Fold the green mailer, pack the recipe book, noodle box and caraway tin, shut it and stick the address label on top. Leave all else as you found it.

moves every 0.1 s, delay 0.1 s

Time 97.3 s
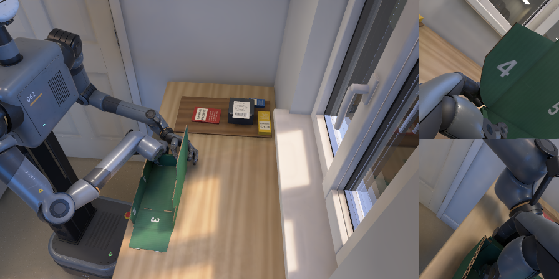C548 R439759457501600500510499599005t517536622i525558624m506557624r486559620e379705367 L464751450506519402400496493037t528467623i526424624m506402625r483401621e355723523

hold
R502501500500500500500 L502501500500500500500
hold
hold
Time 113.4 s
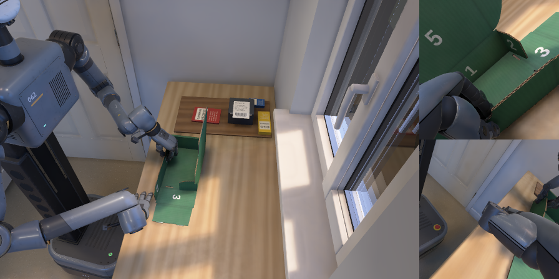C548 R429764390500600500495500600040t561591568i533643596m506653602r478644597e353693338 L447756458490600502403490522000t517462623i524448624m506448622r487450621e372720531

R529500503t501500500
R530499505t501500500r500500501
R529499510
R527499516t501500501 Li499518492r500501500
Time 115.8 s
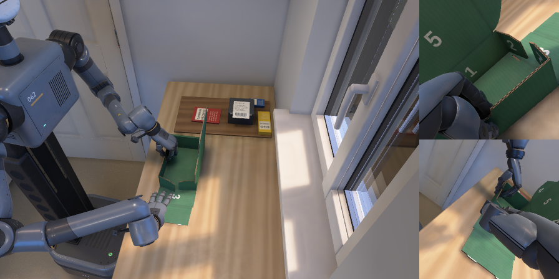C548 R445749375501599512512488599041t558590568i533643596m506653601r478646596e358690337 L447754458488599503403487522000t515462623i524447624m506448622r487451621e373720530

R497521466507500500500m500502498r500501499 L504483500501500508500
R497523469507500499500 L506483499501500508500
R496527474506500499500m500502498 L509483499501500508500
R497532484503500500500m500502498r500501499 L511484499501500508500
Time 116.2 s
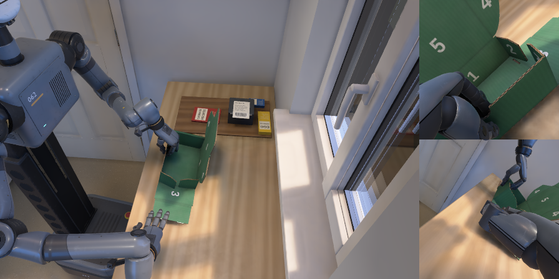C548 R443757362503597522512478597041t558590568i533643596m506654601r478647594e359692339 L448748458477597504405477522000t516462623i524447624m506448622r487451621e379720526

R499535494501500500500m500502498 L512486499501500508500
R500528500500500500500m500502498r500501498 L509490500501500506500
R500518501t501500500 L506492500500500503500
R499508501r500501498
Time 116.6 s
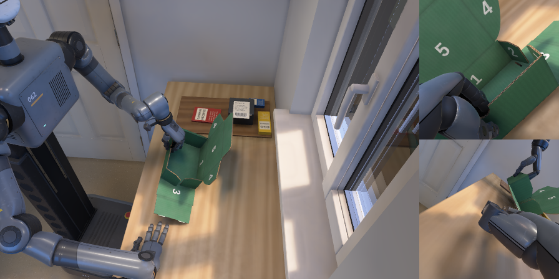C548 R443772358503596526512474596042t558590568i533643596m506656598r478647594e366696345 L452741457466594505409465522000t516461623i524447624m506448622r487451621e388720520

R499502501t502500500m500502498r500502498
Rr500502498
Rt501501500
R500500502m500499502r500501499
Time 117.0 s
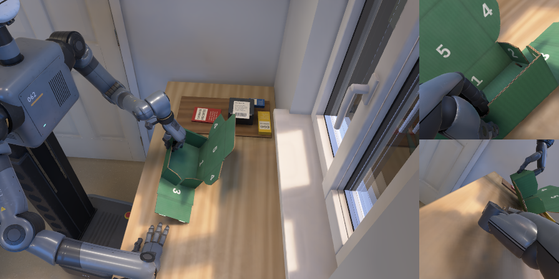C548 R443773359503597526512474596043t560590568i533643596m506656597r478647594e366697346 L453741457465594505409465522000t516461623i524447624m506448622r487451621e388720520

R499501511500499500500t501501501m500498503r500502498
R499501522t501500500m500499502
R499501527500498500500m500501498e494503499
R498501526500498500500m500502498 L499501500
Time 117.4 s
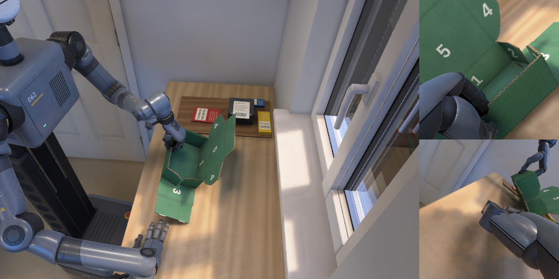C548 R443773363503597526511474596041t561591568i533643596m506655599r478647593e364698346 L453741457466594505409465522000t516461623i524447624m506448622r487451621e388720520

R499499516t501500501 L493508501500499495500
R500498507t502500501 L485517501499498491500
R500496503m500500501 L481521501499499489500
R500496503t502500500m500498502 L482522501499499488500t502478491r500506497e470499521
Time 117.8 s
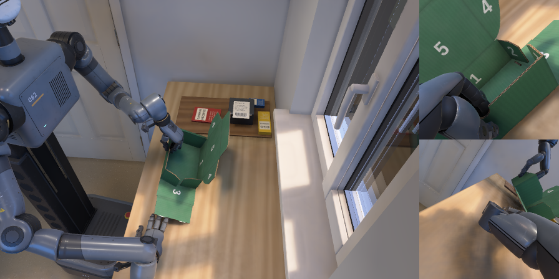C548 R443773371502597525510474596042t562591569i533643596m506656597r478647594e363698345 L450744458472596504406471521000t516461623i524447624m506448622r487451621e383721523

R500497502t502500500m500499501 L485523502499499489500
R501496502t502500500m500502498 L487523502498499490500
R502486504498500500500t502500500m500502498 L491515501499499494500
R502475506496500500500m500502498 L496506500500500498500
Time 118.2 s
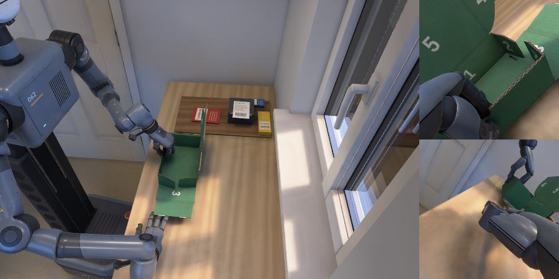C548 R443772372502597526509474596041t565591569i533643596m506654601r478647594e362698345 L444754458489599502403488519000t516462623i524447624m506449622r487452621e370720531

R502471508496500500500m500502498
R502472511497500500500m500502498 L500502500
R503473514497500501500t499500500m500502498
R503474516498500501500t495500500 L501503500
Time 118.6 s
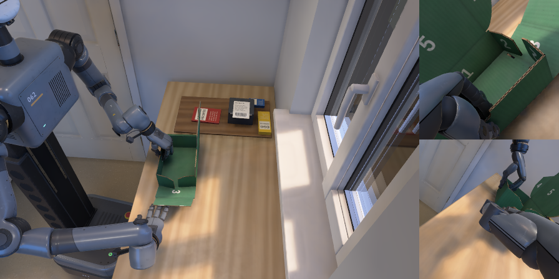C548 R443761375502598520509480598041t566591569i533643596m506654600r478647594e359695341 L443756458491600502402491519000t516462623i524447624m506449622r487453620e369720532

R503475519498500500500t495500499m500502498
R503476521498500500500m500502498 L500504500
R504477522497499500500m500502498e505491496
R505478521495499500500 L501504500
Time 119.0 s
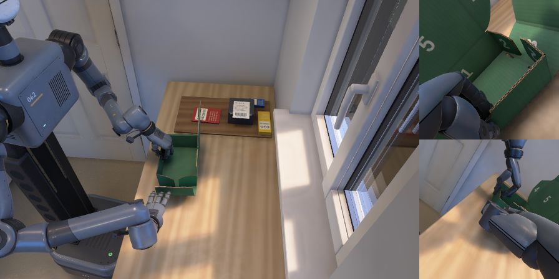C548 R444750383501599515510485598039t561591568i533643596m506650605r478647594e359692339 L443756458491600502402491519000t516463623i524448624m506450621r487453620e369720532

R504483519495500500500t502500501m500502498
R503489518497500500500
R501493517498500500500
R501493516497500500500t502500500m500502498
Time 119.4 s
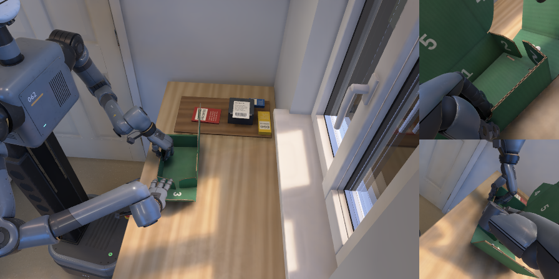C548 R446743391500600508509492599040t563591568i533643596m506652603r478647593e362689338 L443757458490600502402490519000t516463623i524447624m506450621r487453620e369720532

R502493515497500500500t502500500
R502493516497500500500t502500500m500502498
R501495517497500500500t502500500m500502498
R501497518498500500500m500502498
